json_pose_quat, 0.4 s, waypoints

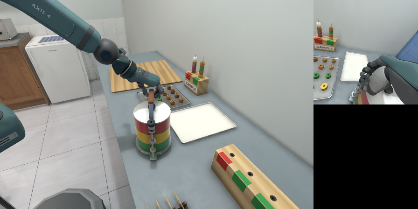R 495 -390 1038, 31 12 -94, 37 -93 0, 16, tips 11 32 123, 26 61 126, 6 65 125. Base. Camera 41 -709 1382, 68 44 -58, 53 -85 -2
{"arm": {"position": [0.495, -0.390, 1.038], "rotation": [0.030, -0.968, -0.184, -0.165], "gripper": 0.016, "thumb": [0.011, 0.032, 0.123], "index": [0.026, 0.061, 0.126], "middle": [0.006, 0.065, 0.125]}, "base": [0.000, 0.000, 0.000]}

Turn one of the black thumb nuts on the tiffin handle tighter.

{"arm": {"position": [0.494, -0.391, 1.038], "rotation": [0.031, -0.969, -0.182, -0.166], "gripper": 0.030, "thumb": [0.013, 0.024, 0.123], "index": [0.025, 0.071, 0.125], "middle": [0.006, 0.072, 0.125]}}
